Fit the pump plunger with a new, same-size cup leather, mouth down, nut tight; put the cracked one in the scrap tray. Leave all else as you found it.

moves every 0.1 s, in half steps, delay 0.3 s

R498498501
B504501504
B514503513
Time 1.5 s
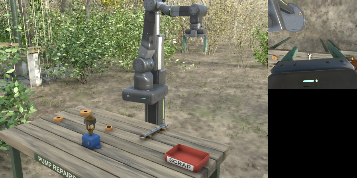C515 R587545641500600500588500453110e528472710

B528506525
B541509537
B551512546
B557513552
B559514555
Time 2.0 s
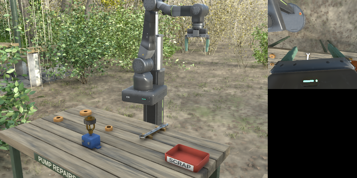C515 R591545635500600500591500459110e527472700

B557514554
B552513549
R498500502 B545511542
B535508532
B521504520
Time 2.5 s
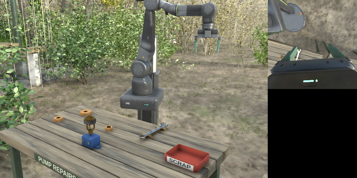C515 R603545620500600500598500478110e528472672

B508501508
hold
hold
hold
hold
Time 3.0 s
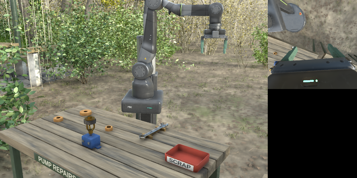C515 R608545616500600500599500485110e529472663

hold
hold
R495502488500506500460
R491506470500512500460
R483510443500522500460
R474514419500532500500
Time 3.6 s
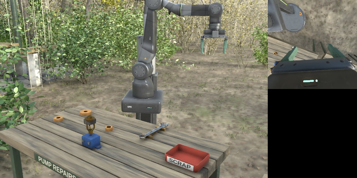C515 R608545616500600500599500484110e529472662

R463520400500542500460
R453522390500546500469
R443524388498548500500
R437524391498548500500
R431524395498546500500
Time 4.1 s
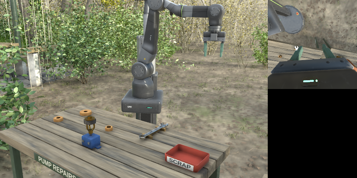C515 R602550596500600501590501457069e534473654

R427524399498546500500
R420524406498546500500
R414526410500544500500
R410526416500544500500
R406526420498544500500
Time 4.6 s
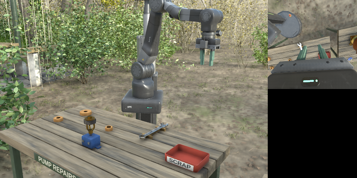C515 R584556567500600500563500422040e535477641

R401526426498542500500
R397526431498542502500
R393526437498542502500
R389526443498542500500
R388528449500542500500
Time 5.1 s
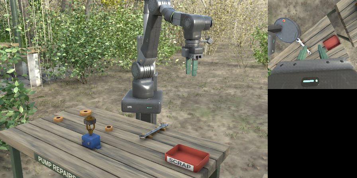C515 R559564545501600501526501404040e530480628

R386528455500540500500
R382528461498540502500
R380526469498540502500
R381528475500540500500
R379530479500538500500
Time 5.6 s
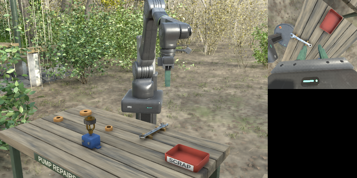C515 R528572529501600501487501401040e521485616

R377530486500538502500
R377530492498538502500
R378532498498538500500
R378532504500538500500
R378532510500538502500
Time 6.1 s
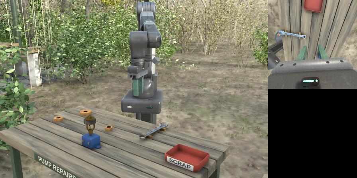C515 R495580523500600501452501412040e509489608

R381532515500536502500
R391532519500534500500
R403530520498530500500
R421528520498524502500
R439522519500520502500
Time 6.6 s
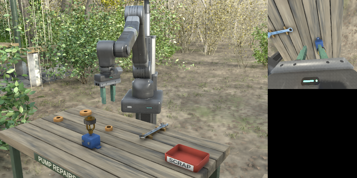C515 R462590525501600501424501435040e494494603

R460516512500514502500
R478510509
R492502506500502500500
hold
hold
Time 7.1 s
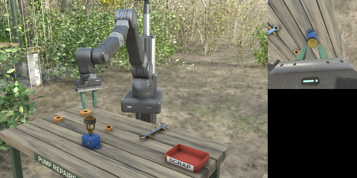C515 R445596529500600500413500450040e486497601

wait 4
R502498504
hold
hold
R502498502
hold
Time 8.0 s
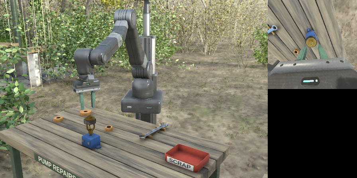C515 R444596529500600500413500451040e486497602

R502498502500500500492
R502502502500502500500
R502508502
R502516502500504500500
R504522502500508500500
R504528502500510502500
R504530504500510502500
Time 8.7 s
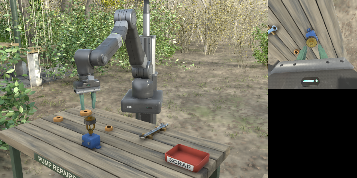C515 R444598529500600500412501452032e486498601

R504530504498510500500
R504526504498510500500
R504518502500506500500
R504510502500504500500
hold
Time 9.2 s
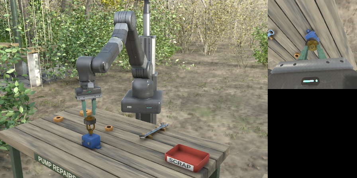C515 R445606530500600500408500461032e486500599

hold
hold
hold
hold
R500498502500500500468
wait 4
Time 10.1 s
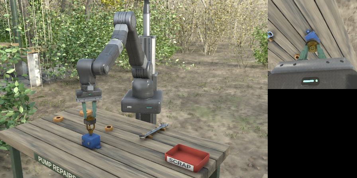C515 R445608530500600500407500462032e485500598

hold
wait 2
R502500502500494500500
R502500502500482500500
R502500502500474500500
R502500502500472500500
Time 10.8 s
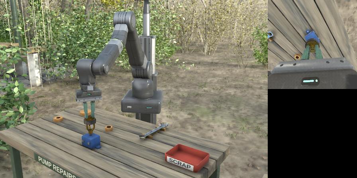C515 R445608530500600500408500461019e485500598

R502500502500472500500
R502500502500472500500
R502500502500472500500
R502500502500472500500
R502500502500478500500
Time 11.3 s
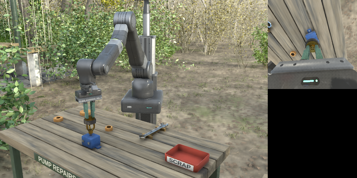C515 R445608530500600500420500439018e485500598

hold
hold
R502500502500472500500
R502498502500442500500
R502498504500418500500
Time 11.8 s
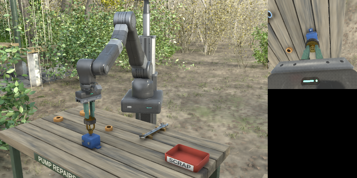C515 R445608530500600500430500428018e485500598

R502498504500402500500
R500498504500394502500
R500498504500392502500
R500498502500392500500
R500498502500392500500
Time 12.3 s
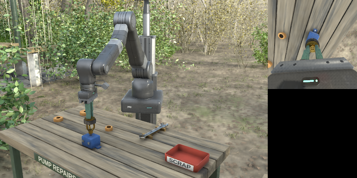C515 R445608530500600500501500400019e485500598

R500498502500392500500
R500498502500392500500
R500498502500392502500
R500496500500392502500
R500496500500390502500
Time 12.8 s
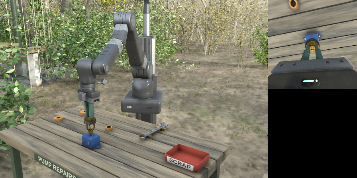C515 R445608530500600500585499448018e485500599

R500496500500390500500
R500496500500392500500
R500496500500392500500
R500496498500392500500
R500496498498392500500
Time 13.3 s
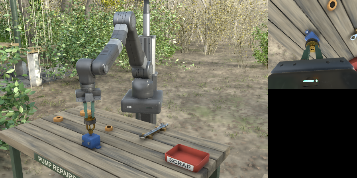C515 R445608530500600500589500545018e485500598

R500496498498392500500
R502496498498392500500
R502496498498392502500
R502496498498392500500
R502494500498392500500
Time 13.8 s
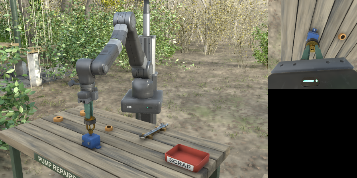C515 R445607530501600501509499600018e485500598

R502494500498394500500
R504494500498408500500
R504494500498430500500
R504494500500462500500
R502494500500486500500
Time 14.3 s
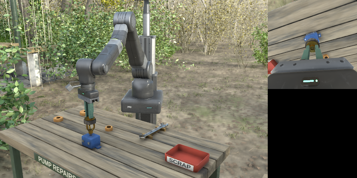C515 R445607530500600500424500565018e485500598

hold
hold
R502494500498502500511
hold
hold
hold
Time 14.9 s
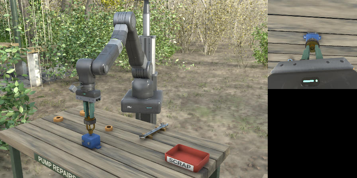C515 R445607530500600500413500550019e485500598

R502500502500506500500
R502500502500528500500
R502500502500556500500
R500498502500586500500
R500498504500606500500
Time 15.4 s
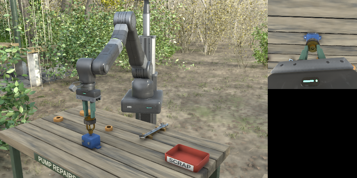C515 R445607529500600500418500558029e485500598

R500500504500612500500
R500500502500614500500
R500498502500614500500
R500498502500614500500
R502498504500614500500
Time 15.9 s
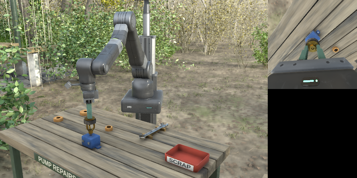C515 R445607530500600500499500600029e485500598

R502500502500614500500
R502498502500614500500
R500498502500614500500
R500498502500614500500
R502500502500614500500
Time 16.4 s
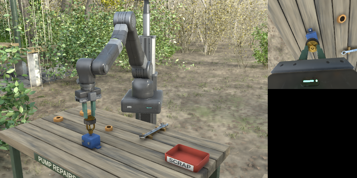C515 R445607530500600500587500549029e485500598

R502500502498614500500
R502500502498614500500
R502498502500616500500
R502498502500616500500
R502498502500614500500
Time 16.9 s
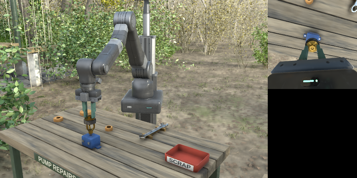C515 R445607530500600499585500447029e485500599

R500498502500614500500
R500498500498614500500
R502500502498614500500
R502500502500614500500
R500498502500610500500
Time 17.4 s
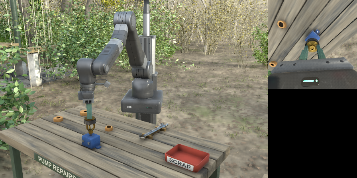C515 R445607530499600500493500400029e485500598

R500498502498594500500
R502498502498574500471
R502498502500542500500
R502498500500514500500
hold
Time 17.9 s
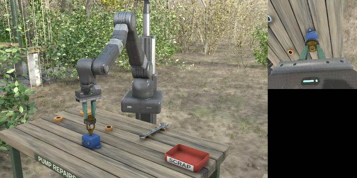C515 R445607530499600500417499445029e486500598

R500498502500494500500
R500498502500472500500
R500498502500442500500
R502498502500414500500
R502498502500396500500
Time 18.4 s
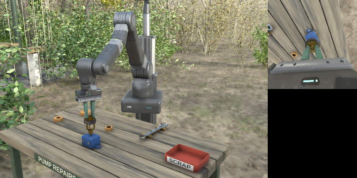C515 R445607530499600500418500443018e485500598

R502498502500388500500
R500498502500386500500
R500498502500386500500
R500498500500386500500
R500498500500386500500
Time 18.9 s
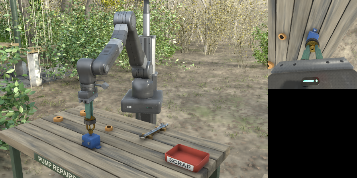C515 R445607530500600500498500400018e485500598

R502498500500384500500
R502496500500384500500
R502496500500386500500
R502496500500386500500
R502496500498386500500
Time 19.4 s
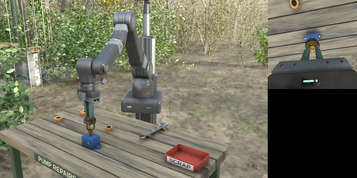C515 R445607530500600500587500451018e485500598

R502496500498386500500
R502496500498386500500
R502496500500384500500
R502496500500384500500
R502496500498386500500
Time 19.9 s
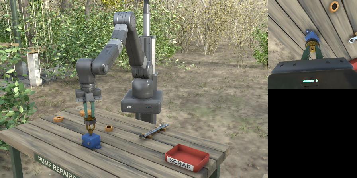C515 R445607530501600500585500552018e485500598

R502496500498386500500
R502496502498386500500
R502494502498386500500
R502494502500386500500
R502494502500388500500
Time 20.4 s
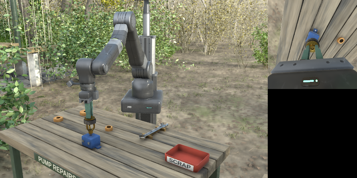C515 R445607530500600500495500600018e485500598

R502494502500404500500
R502494502500426500500
R502494502500458500500
hold
hold
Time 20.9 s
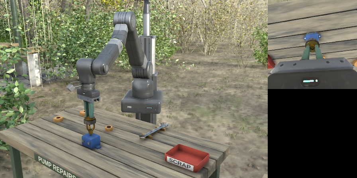C515 R445607530500600500417500556018e485500598

hold
R502494502500500500511
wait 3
R502496502
hold
R500500502500516500500
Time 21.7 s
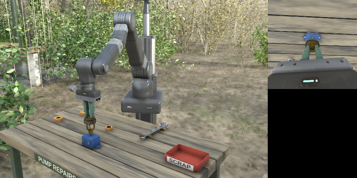C515 R445607530500600500414500551029e486500599

R500500502498542500500
R502500502498572500500
R502498502500596500500
R502498502500608500500
R500500502500614500500
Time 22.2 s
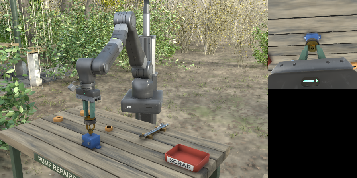C515 R445607530500600500427500568029e485500599

R500500502500614500500
R502498502500614500500
R502498502500614500500
R502498502500614500500
R500500502500614500500
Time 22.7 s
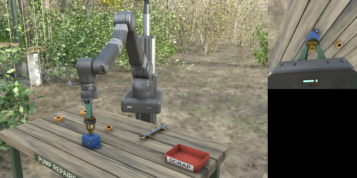C515 R445607530500600500520500598029e485500599

R500500502500614500500
R500498502500616500500
R502498502498616500500
R502498502498614500500
R502498502500614498500
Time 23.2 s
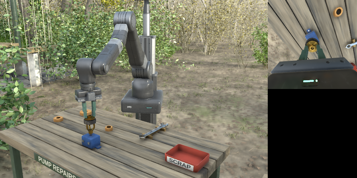C515 R445607530500600500596500529029e485500598

R500498500500614498500
R500500500500614500500
R502500502500614500500
R502498502500614500500
R500498502500614500500
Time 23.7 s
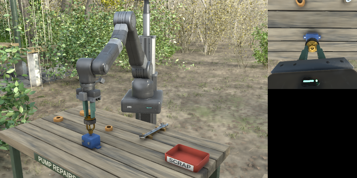C515 R445607530500600500571500430029e485500598

R500498502500614500500
R502500502500614500500
R502500502500614500500
R502500502500604500500
R500498502498586500500
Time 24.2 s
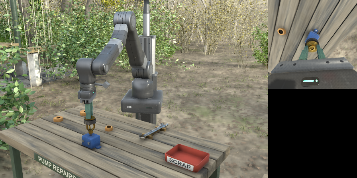C515 R445607530500600500472500404029e485500598

R500498502498558500471
R502498502500526500500
R502498502
hold
hold
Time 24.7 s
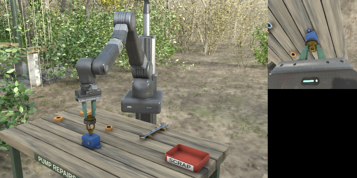C515 R445607530500600500413500450029e485500598

hold
R500498502500484500500
R500498502500458500500
R500498502500428502500
R500498502500404502500
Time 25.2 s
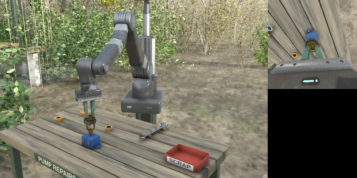C515 R445607530500600500415500447018e485500598

R500498502500390500500
R500496502500386500500
R500496502500386500500
R500496502500386500500
R500496500500386500500
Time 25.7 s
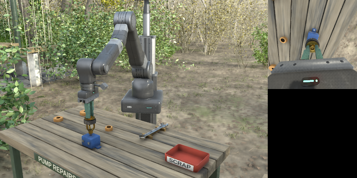C515 R445607530500600500487500401018e485500598

R500496500500384500500
R500496500498384500500
R500496500498386500500
R500496500500386500500
R500496500500386500500
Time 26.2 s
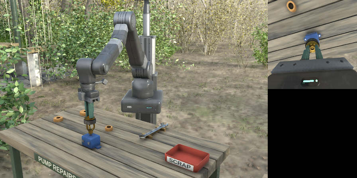C515 R445607530500600500581500442018e485500598

R502496500498386500500
R502496500498386500500
R502494500498384500500
R502494500498384500500
R502494500498386500500
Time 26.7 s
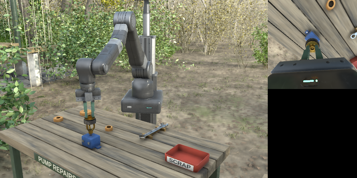C515 R445607530500600500590500543018e485500598

R502494500498386500500
R502494500500386500500
R502494500500386500500
R502494502498386500500
R502494502498384500500
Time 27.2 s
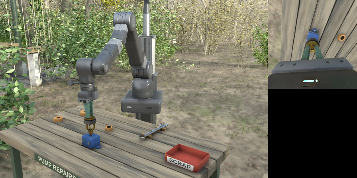C515 R445607530500600501505499600018e485500598

R502494502500394500500
R502494502500414500500
R502494502500442500500
R502494502500474500500
hold
